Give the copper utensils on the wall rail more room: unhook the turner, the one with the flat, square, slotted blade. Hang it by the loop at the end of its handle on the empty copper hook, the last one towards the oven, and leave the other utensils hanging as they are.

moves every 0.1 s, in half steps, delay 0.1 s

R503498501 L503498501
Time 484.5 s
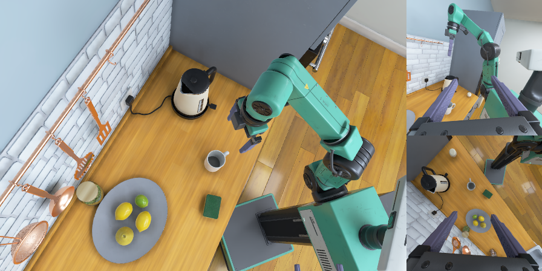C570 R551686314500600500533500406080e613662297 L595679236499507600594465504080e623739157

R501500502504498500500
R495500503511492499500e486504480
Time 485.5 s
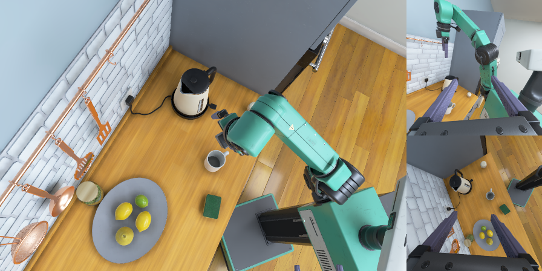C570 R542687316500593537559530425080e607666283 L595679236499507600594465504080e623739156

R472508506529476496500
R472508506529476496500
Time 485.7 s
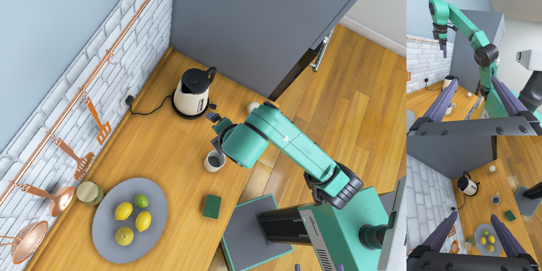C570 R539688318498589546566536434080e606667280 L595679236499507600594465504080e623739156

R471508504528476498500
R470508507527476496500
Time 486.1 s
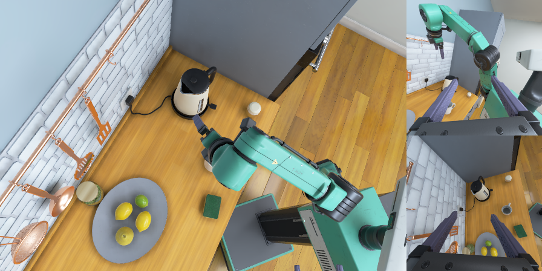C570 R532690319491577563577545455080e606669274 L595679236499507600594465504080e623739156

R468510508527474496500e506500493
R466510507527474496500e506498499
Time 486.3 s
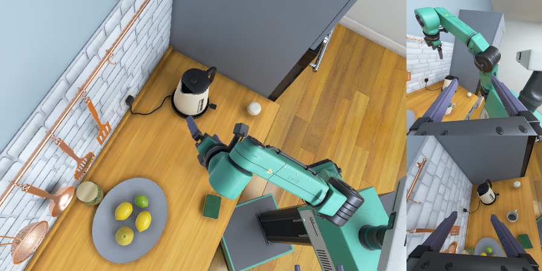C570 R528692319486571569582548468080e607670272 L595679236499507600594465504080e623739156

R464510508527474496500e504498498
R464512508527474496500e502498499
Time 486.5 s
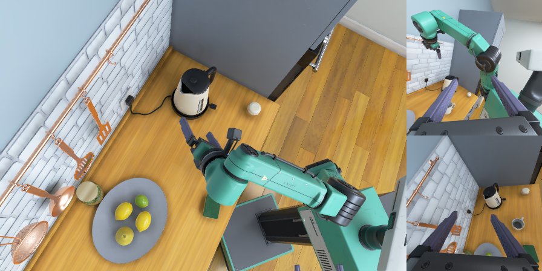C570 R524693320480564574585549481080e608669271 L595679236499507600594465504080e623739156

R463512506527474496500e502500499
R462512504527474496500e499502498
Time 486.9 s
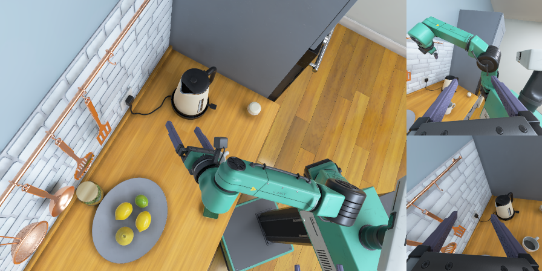C570 R515696321467549580588547507080e609669271 L595679236499507600594465504080e623739156

R461514507527472496500e495504498
R459516506527472496500e491504500
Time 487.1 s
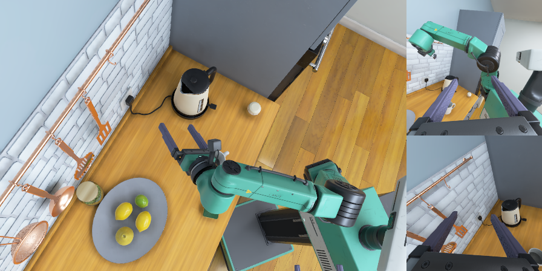C570 R511697322459542581587544521080e609669271 L595679236499507600594465504080e623739156

R459516506525472497500e488506497
R459516506525474497500e485508496
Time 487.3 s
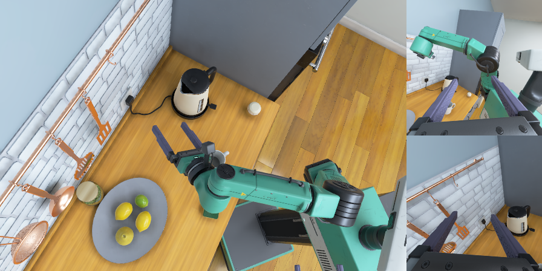C570 R506699322451535580585540534080e608669271 L595679236499507600594465504080e623739156

R456516505525472497500e482510495
R454516506525472497500e479512497
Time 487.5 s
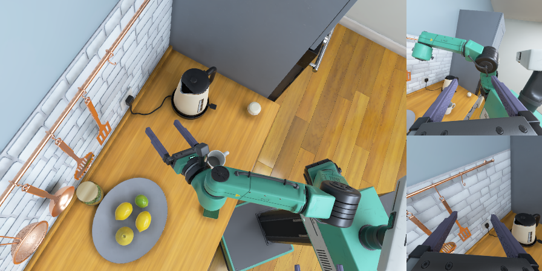C570 R501701323444528578582536546080e607670270 L595679236499507600594465504080e623739156

R455516507525472497500e475514498
R455518507525472497500e472518495
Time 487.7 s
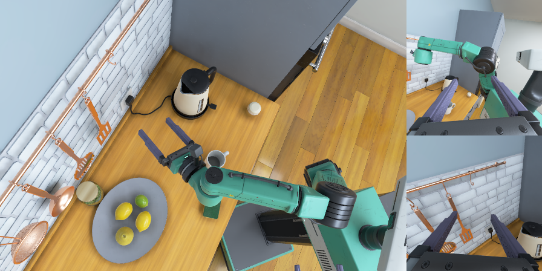C570 R496703323436522574577530557080e605671270 L595679236499507600594465504080e623739156

R455518507526472499500e468522493
R452516506524472500500e464528493
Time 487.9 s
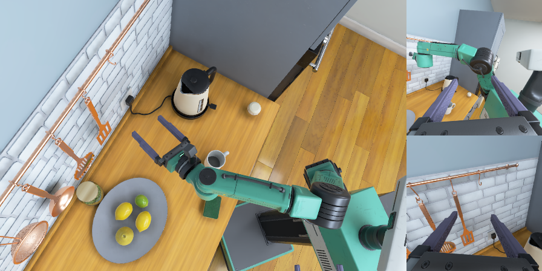C570 R491705324429516569571523567080e602673270 L595679236499507600594465504080e623739156

R451518507524472500500e458534491
R449518508526472499500e452548482
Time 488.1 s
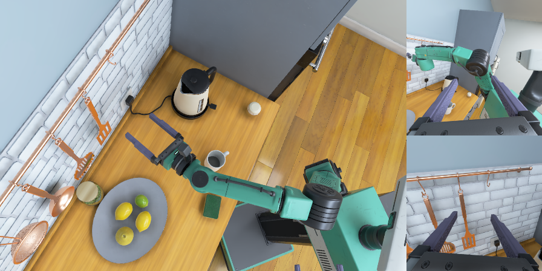C570 R485707324423510562563517576080e599675269 L595679236499507600594465504080e623739156

R452518506524474500500e453560473
R459516506520478500500e458554484
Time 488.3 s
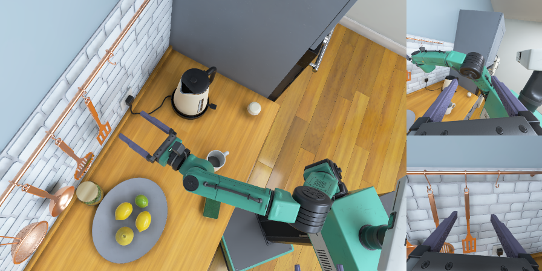C570 R480709326417506555555509583080e594680267 L595679236499507600594465504080e623738156

R469512503513482500500e468532506
R478506504510486502500e476512520
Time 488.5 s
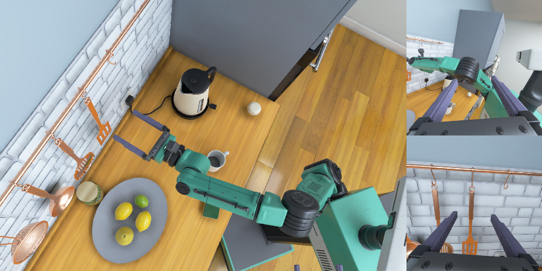C570 R475712326413503549549503587080e590686265 L595679236499507600594465504080e623738156

R490502502506492504500e484504518
R499498503
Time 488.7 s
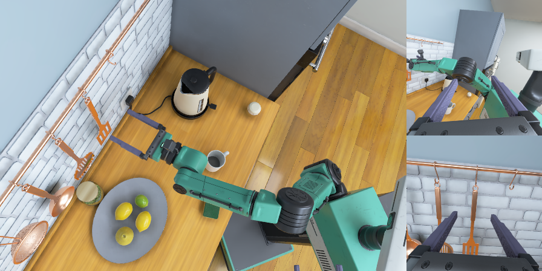C570 R473712326411501545545501589080e587687267 L595679236499507600594465504080e623739156

hold
hold
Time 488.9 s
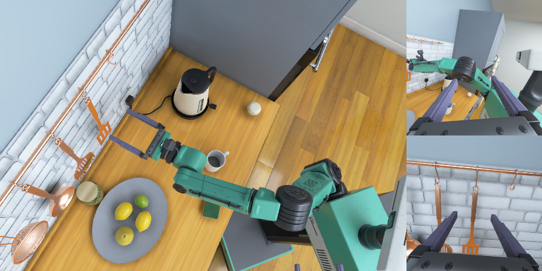C570 R472712326410500544544501590080e587687268 L595679236499507600594465504080e623739156

hold
hold
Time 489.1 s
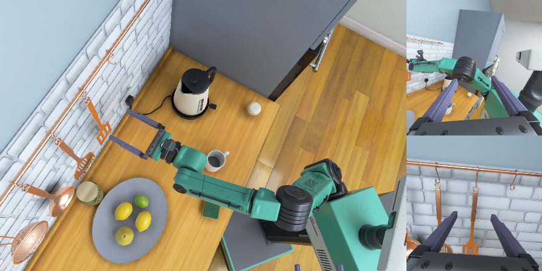C570 R472712326410500544544500590080e587687268 L595679236499507600594465504080e623739156

hold
R506498504
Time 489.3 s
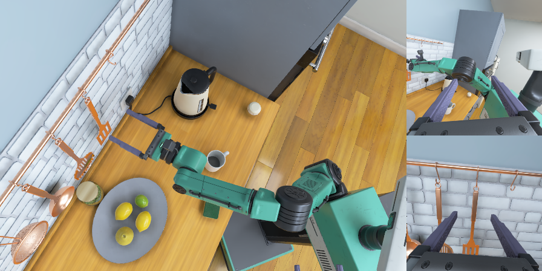C570 R472712326410500544544500590080e587687268 L595679236499507600594465504080e623739156

hold
hold
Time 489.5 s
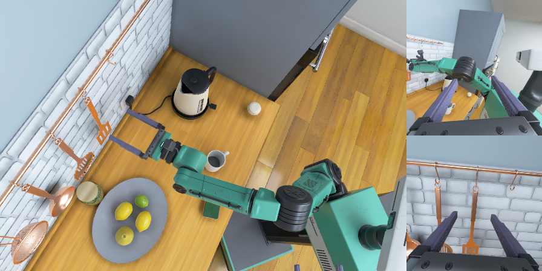C570 R473712326410500544544501590080e587687268 L595679236499507600594465504080e623739156

hold
R503498501
R491500509
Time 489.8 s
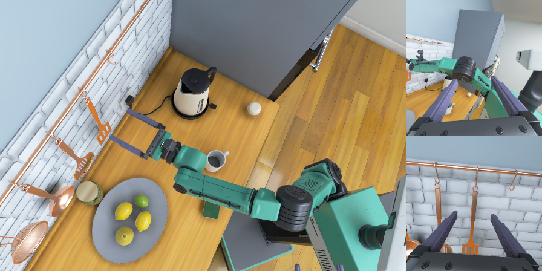C570 R473712326410500544544500590080e587686268 L595679236499507600594465504080e623739156

R473502517
R454506525
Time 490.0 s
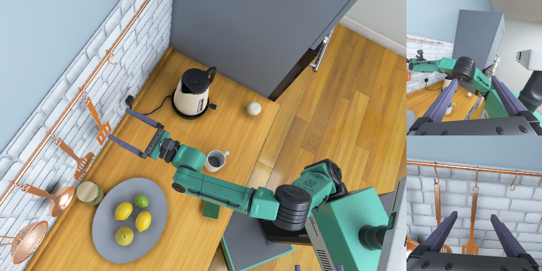C570 R471712327410500544544500590080e586687269 L595679236499507600594465504080e623739156

R443506533502498499500
R438504537e451550547
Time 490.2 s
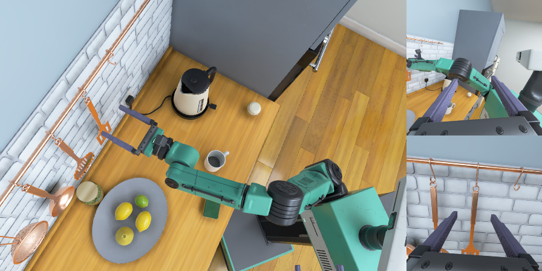C570 R465713330410500544544500590080e582690272 L595679236499507600594465504080e623739156

R439504535e456550558
R450502525e467534566
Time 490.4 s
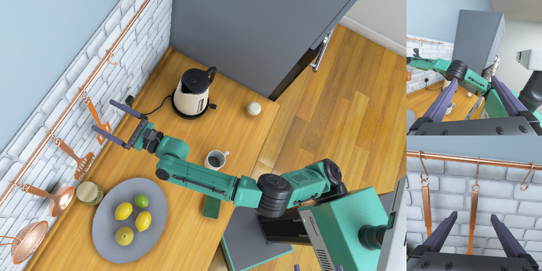C570 R458714334410500544544500590080e577695277 L595679236499507600594465504080e623739156

R463498519e477520570
R475494514e484514560
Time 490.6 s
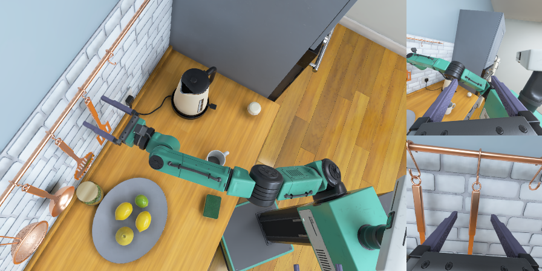C570 R452715336410500544544499590080e573699284 L595679236499507600594465504080e623739156

R486494508
R495496504
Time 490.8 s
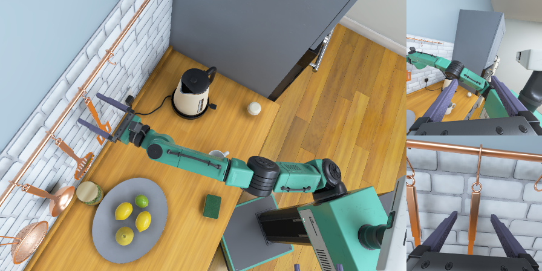C570 R449714338410500544544500590080e572700290 L595679236499507600594465504080e623739156

hold
hold
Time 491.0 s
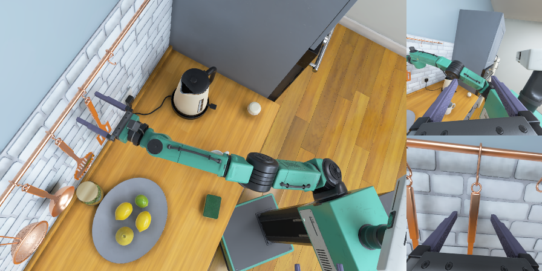C570 R448714339410500544544500590080e571700293 L595679236499507600594465504080e623739156

hold
hold
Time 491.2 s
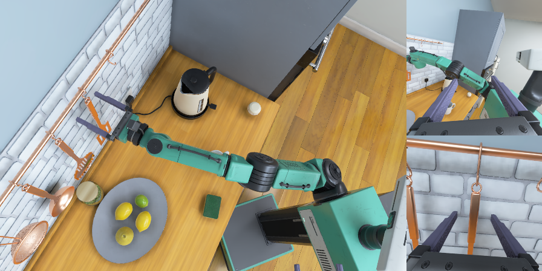C570 R448714338410500544544500590080e571700293 L595679236499507600594465504080e623739156

hold
R508496498
R510496498
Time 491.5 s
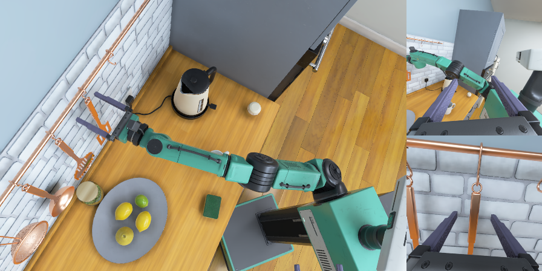C570 R448714338410500544544500590080e571700293 L595679236499507600594465504080e623739156

hold
hold
